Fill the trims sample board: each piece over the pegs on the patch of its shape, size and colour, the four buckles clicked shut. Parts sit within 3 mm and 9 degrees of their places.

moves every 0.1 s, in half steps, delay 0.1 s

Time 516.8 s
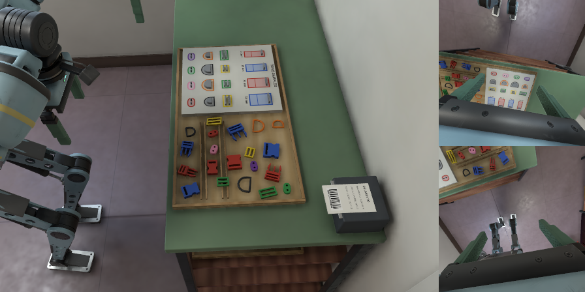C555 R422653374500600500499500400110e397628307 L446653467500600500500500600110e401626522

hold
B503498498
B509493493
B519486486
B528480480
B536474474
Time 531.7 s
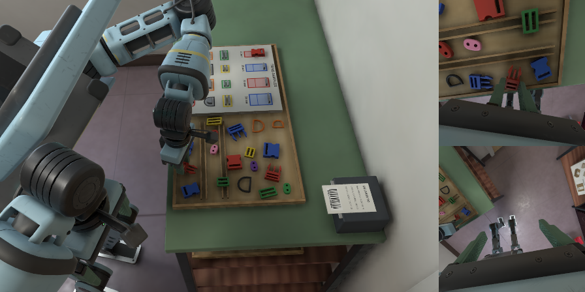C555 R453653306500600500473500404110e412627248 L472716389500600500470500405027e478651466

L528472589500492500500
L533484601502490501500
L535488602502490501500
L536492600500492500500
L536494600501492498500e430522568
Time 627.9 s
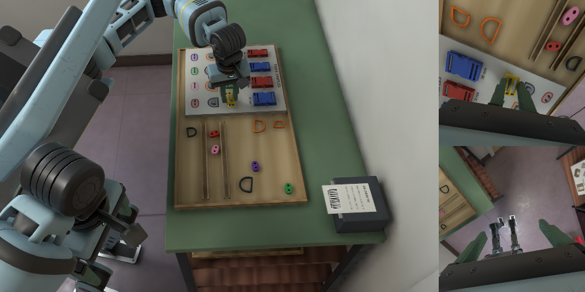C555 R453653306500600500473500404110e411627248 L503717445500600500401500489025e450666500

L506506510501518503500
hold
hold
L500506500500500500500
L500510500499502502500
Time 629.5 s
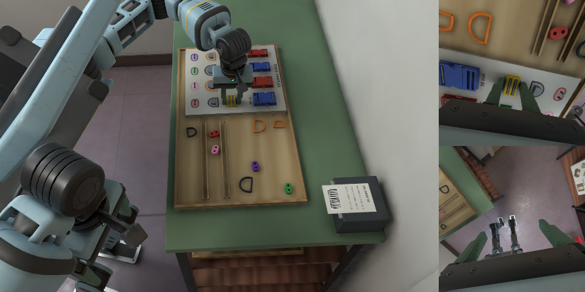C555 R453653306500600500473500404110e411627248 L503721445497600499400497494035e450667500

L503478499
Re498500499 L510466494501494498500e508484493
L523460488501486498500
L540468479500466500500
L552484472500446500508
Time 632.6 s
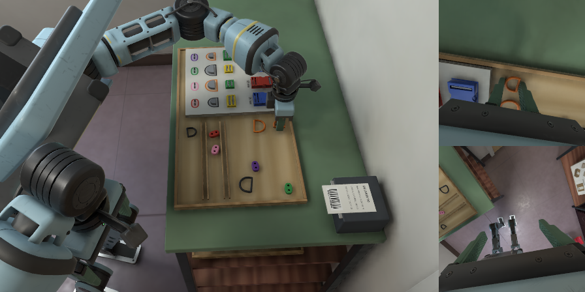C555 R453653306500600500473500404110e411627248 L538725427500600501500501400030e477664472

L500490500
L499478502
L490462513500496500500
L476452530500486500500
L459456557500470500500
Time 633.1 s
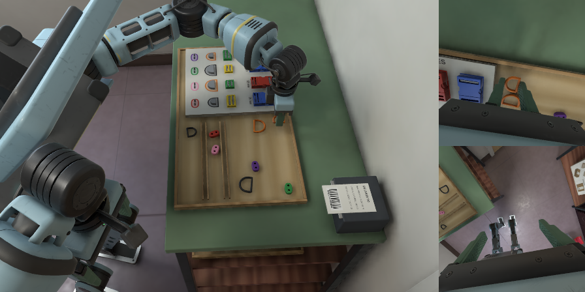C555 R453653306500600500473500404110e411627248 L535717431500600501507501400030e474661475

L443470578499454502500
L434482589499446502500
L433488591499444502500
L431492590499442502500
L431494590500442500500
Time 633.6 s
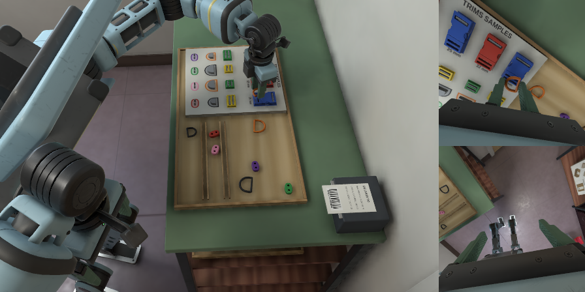C555 R453653306500600500473500404110e411627248 L517712455500600500555500416030e456663496

L433500591502444501500
L433502591501442503500
L433504591499442502500
L433504591500444500500
L433508591502444501500
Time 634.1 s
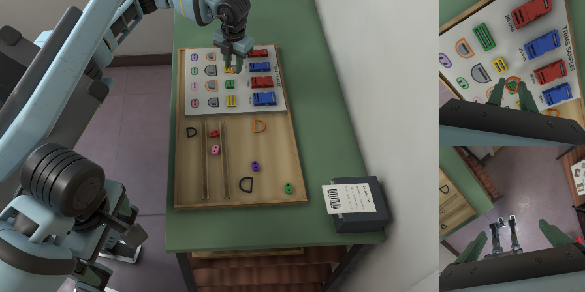C555 R453653306500600500473500404110e411627248 L501713477500600500587500451030e432669509

Re498500499 L435512587502444501500e417534522
L444514576499444502500
L453514563499444502500
L468514544502454501500
L481512526502468501500
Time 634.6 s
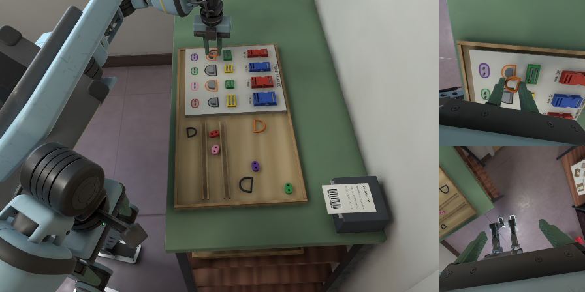C555 R453653306500600500473500404110e411627248 L487716496499600501600501502030e414676513

L492506509500484500500
hold
hold
L500504500500500500500
L502510501500498500500
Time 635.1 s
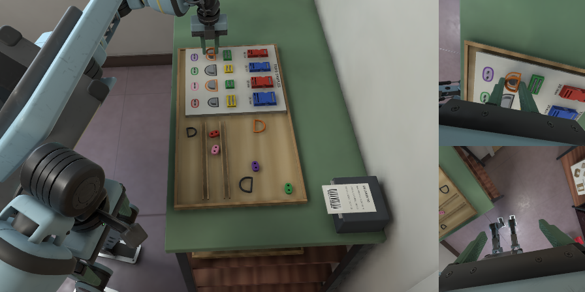C555 R453653306500600500473500404110e411627248 L486718497499600500600501507030e412676513

L500514500
L500514500500498500500
L500514500
L500512500
L500508500
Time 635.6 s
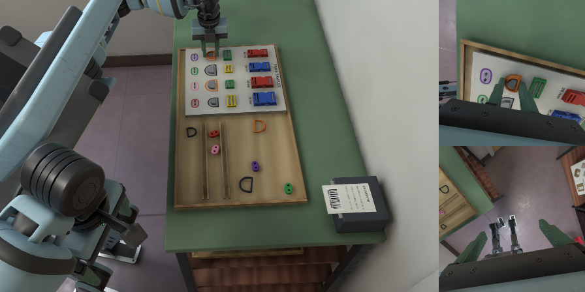C555 R453653306500600500473500404110e411627248 L486721497499600500600501508030e412676513

L500504500500500500510
hold
hold
hold
hold
L500490500
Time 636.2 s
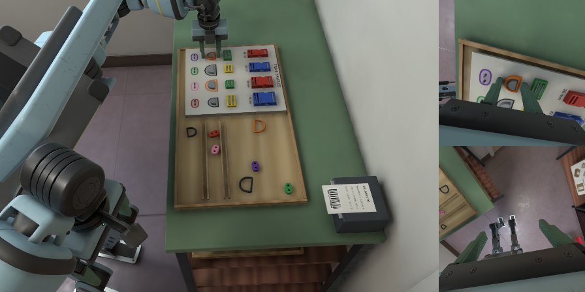C555 R453653306500600500473500404110e411627248 L486721497499600500600501508040e412676513

L502478497e505506498
Re504504500 L505466480500502500500
L509460459
L515468428502504501500
L520478403500504500510
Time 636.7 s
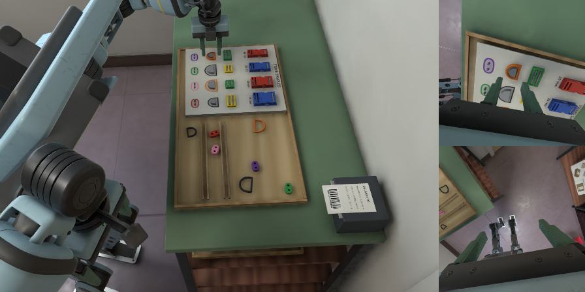C555 R453653306500600500473500404110e412628248 L489713485499600501600501506040e417675512

L522490391500504500500
L524494392500504500500
L525496390499504502500
L524496392497504501500
L522498391498504499500
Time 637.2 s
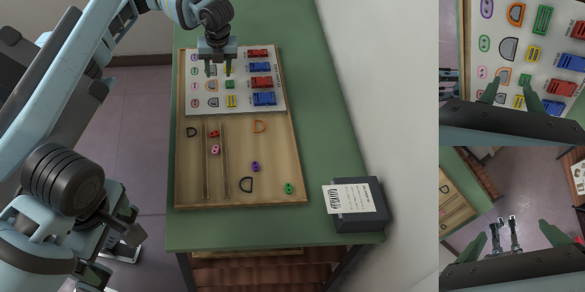C555 R453653306500600500473500404110e412628248 L495711459499600501600501503050e436668507

L523500389500504500500
L523502389500504500500e583468450
L525502390498504499500e581466442
L524502392498504499500
L524504392500504500500
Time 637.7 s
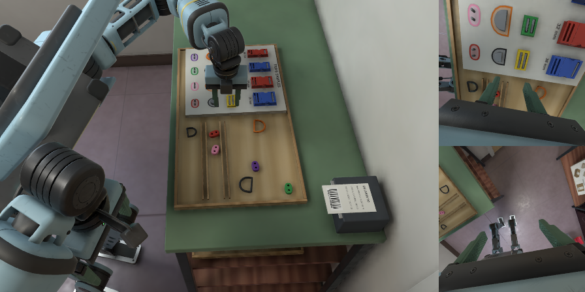C555 R453654306499600500473500404110e412628248 L501712429499600501600501499050e459660493

L524504392500504500500
L522506391498504499500e568480416
L522508391498504499500
L524508392498504499500
L524510392500504500500
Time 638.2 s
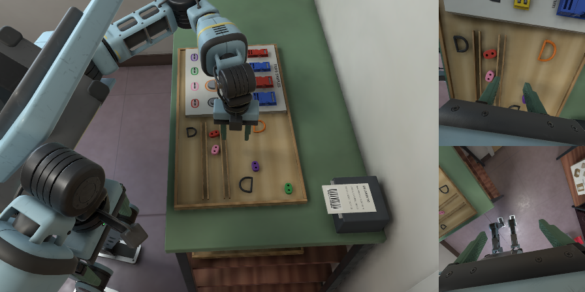C555 R453653306500600500473500404110e412628248 L508714397500600501600501495050e477656470

L525512395500504500500
L521514406498504499500
L516514422498506499500
L511510447
L506508469498504499500
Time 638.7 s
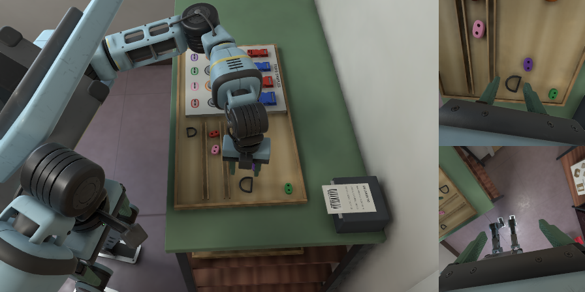C555 R453653306500600500473500404110e412628248 L512717377499600501600501491050e485657449

L502506488
L502502497
hold
hold
L500510500
L500520500501498498500
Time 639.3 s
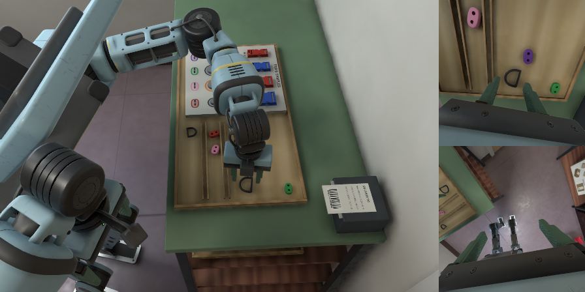C555 R453653306500600500473500404110e412628248 L513718375500600500600500490050e486658447

L500526500e501504498
L500526500
L500524500
L499518502
L500510500
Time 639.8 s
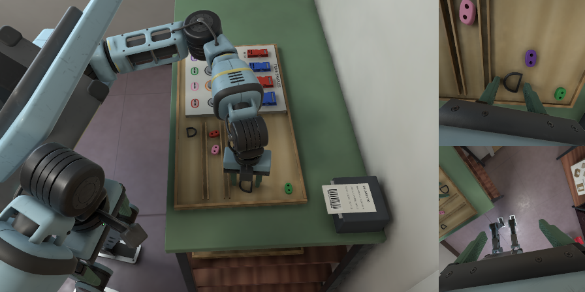C555 R453653306500600500473500404110e412628248 L513725376500600501600500491050e486660447

hold
hold
L502500501500500500460
L502500501500500500460
L500500500500500500460
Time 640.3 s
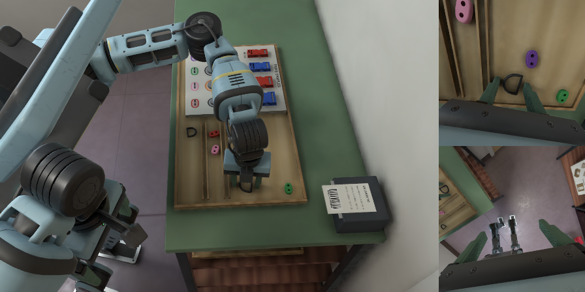C555 R453653306500600500473500404110e412628248 L513725376500600501600500491037e486661447

L500500500500500500463
L500498500
L500490500
L498478503
L495462518
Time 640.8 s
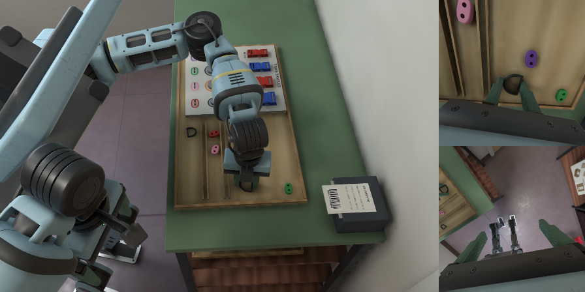C555 R453653306500600500473500404110e412628248 L513722376501600501600500491036e486660447

L490454538502498501500
L483460566501496503500
L477472590499496502500
L475482603500496500500
L474488604e453494593
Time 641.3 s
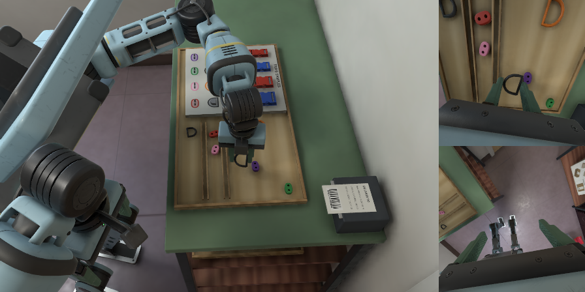C555 R453653306500600500473500404110e412628248 L507714397500600500600500494036e479657466

L474492604502496501500
L474494604
L474496607500496500500
L474498604500496500500
L474500604502496501500
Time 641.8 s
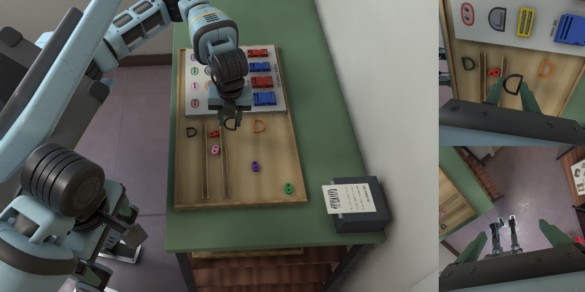C555 R453653306500600500473500404110e412628248 L500712425500600500600500498036e462660489

L474500604502496501500
L475502605502496501500
L475502605500496500500
L474504604500496500500
L474506604502496501500
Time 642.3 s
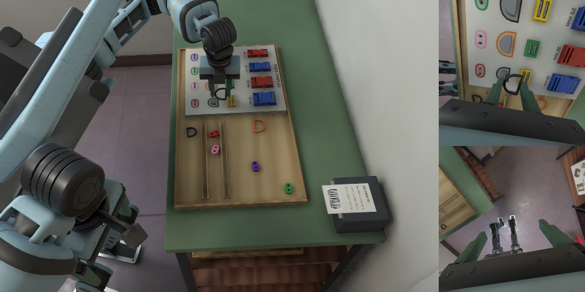C555 R453653306500600500473500404110e412628248 L494713451500600500600500501036e440667505

L475510603502496501500
L476512601500496500500
L478512593500496500500
L482512577502496501500e446522511
L487512552502496501500
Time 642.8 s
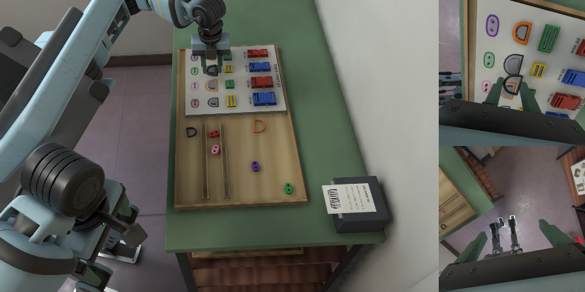C555 R453653306500600500473500404110e412628248 L487716476499600501600501505036e421674512

L492510530
L497504514500498500500
hold
hold
hold
L501506498501500498500
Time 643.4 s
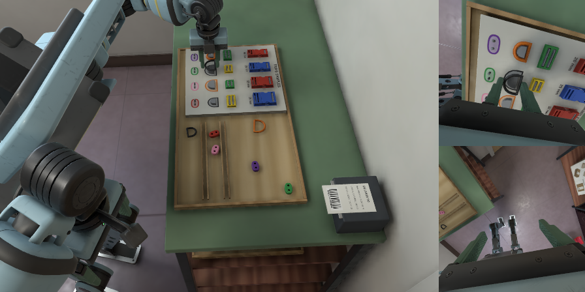C555 R453653306500600500473500404110e412628249 L486717480499600501600501506036e418675512

L501512498
L500514500
L500514500
L500514500
L500512500
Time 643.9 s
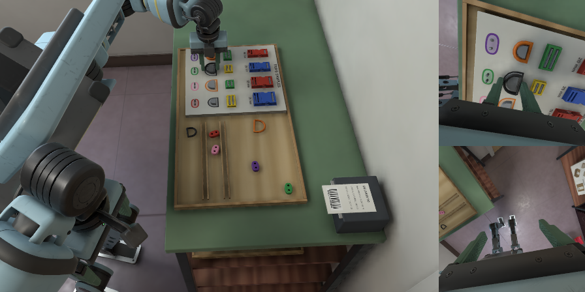C555 R453653306500600500473500404110e412628249 L486720480500600501600500506036e417675512

L500508500
L500504500500500500513
hold
hold
hold
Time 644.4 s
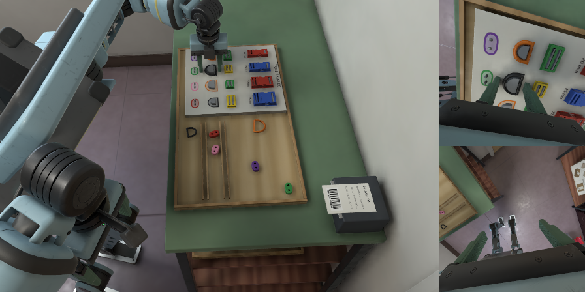C555 R453653306500600500473500404110e412628249 L486721480500600501600500506049e417675512

L500498500
L500490500
L501478498
L511464485
L522456469500502500500
L538464445500504500500
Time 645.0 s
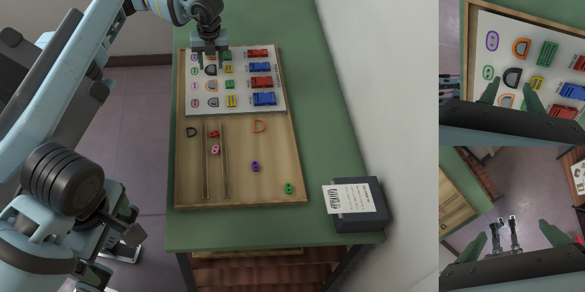C555 R453653306500600500473500404110e412628249 L489713476500600501600500505049e421673512

L547478428500504500500
L554490420500504500500e584468474
L555496418500504500500e583468466
Re498496499 L555500418500504500500e582468461
L554504420500504500500e580474455
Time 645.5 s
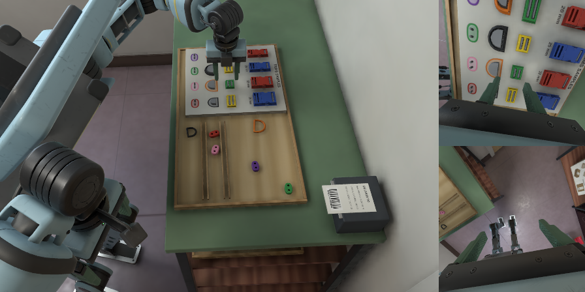C555 R453654306500600500473500404110e412627248 L504712454500600501600500501049e443666504

L554504420500504500500e575474452
L555508418498504499500
L555510418498504499500
L553514422500504500500
L549516429500504500500
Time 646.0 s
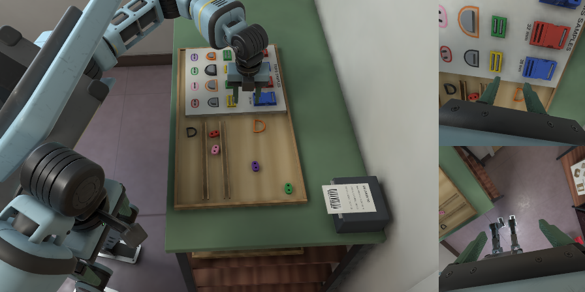C555 R453653306500600500473500404110e411628248 L518714433499600501600501498049e463661489

L541518438500504500500
L529516457498504499500
L516512475498504499500
L508508491
hold
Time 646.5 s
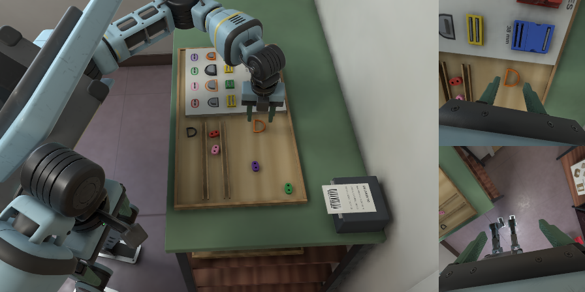C555 R453653306500600500473500404110e412628248 L524718425499600501600501495049e471661480

L500500500
hold
L500500500
L500508500
L500518500
L499526502
L499528502e502500501
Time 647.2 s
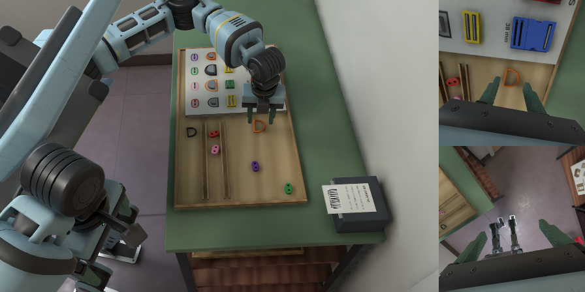C555 R453653306500600500473500404110e411628248 L524721425500600501600500495049e471662480

L500524500e501500498
L501516498
L500510500
L500504500500500500460
L500502500500500500460
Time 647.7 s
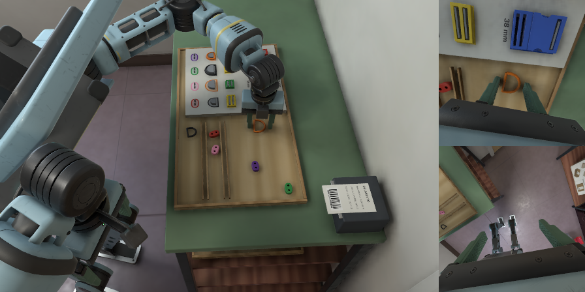C555 R453653306500600500473500404110e412628248 L524725425500600501600500495049e471662480

L500500500500502500460
L500500500500500500463
L500498500
L500490500500500500500
L499478502500502500500
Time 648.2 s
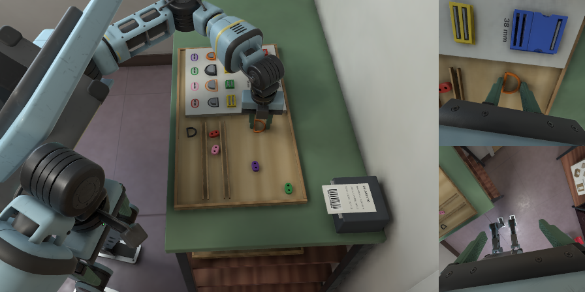C555 R453653306500600500473500404110e412628248 L524724425500600501600501495036e471662480

L495464504500506500500
L490458510500514500500
L479464521500534500500
L472474530500556500500
L469482535500574500500
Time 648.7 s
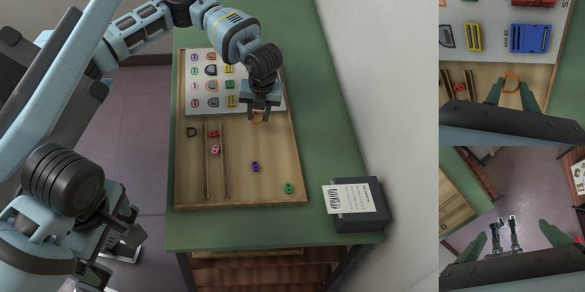C555 R453653306500600500473500404110e412628248 L520715429500600500595500470036e467660484

L466486536502586501500
L466490536502590501500e464500535
L465492538500590500500e462500536
L463496537500590500500
L463498537500588500500
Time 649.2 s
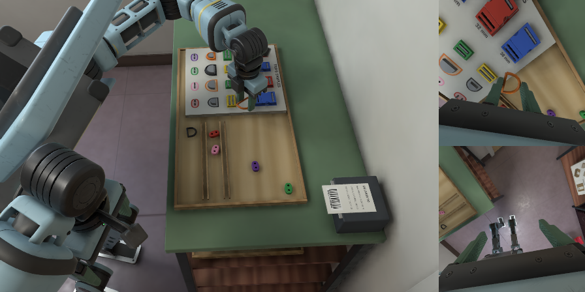C555 R453653306500600500473500404110e412628248 L512713438500600501551501414036e458662494

L465500538502590501500
L465500538502590501500
L465500538499590502500
L465502538499590502500
L462504539502590501500
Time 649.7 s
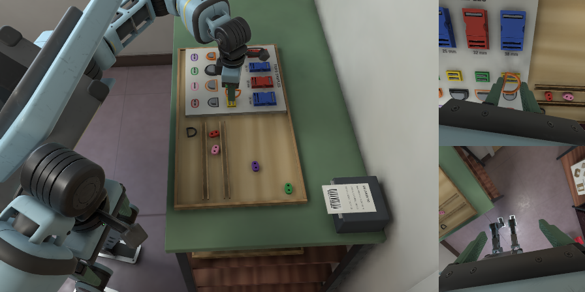C555 R453653306500600500473500404110e412628248 L502712448500600500471500404036e447666502

L463504537502590501500
L465506538499590502500
L465508538499588502500
L466510536500584500500
L467512534500578500500
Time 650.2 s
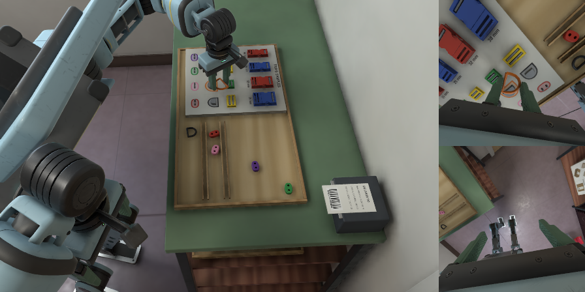C555 R453653306500600500473500404110e412628248 L492714458499600501410500456036e434669508

L474514527500560500500
L482512520500538500500
L492508509500518500500
hold
hold
